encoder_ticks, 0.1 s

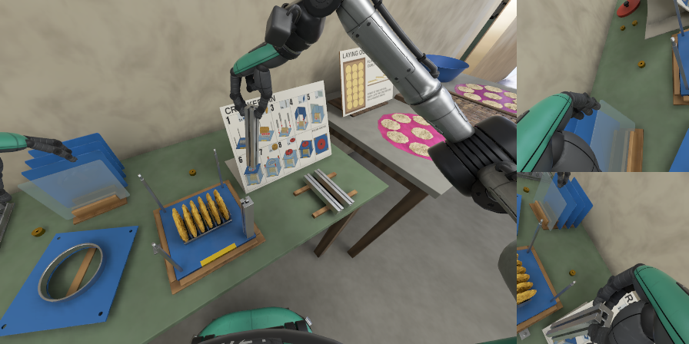R joints 79 35 -49 106 76 -86 7, 490 -42 339, 4 -1 -100, 58 81 2, 18, tips 15 30 124, 23 64 125, 7 63 125, -10 43 56, -22 41 51. L joints 68 95 -63 101 109 -56 -30, 457 442 223, 0 0 -100, -86 51 0, 96, tips 15 18 120, 21 -111 121, 4 -112 122, -12 -113 118, -28 -110 98. Torso joints 272. Base. Head -7 42. Camera 124 -10 545, 67 -9 -74, -12 -99 1
2943,2446,1487,3249,2916,1075,2126,18,15,30,124,23,64,125,7,63,125,-10,43,56,-22,41,51,2820,3128,1330,3195,3292,1414,1708,96,15,18,120,21,-111,121,4,-112,122,-12,-113,118,-28,-110,98,272,0,0,2048,1969,2529

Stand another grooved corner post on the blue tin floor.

3037,2320,1431,3168,2796,1032,2318,4,17,50,118,22,54,122,6,54,121,-11,42,56,-22,41,51,2820,3129,1330,3195,3293,1414,1707,96,15,18,120,21,-111,121,4,-112,122,-12,-113,118,-28,-110,98,272,0,0,2048,1969,2527
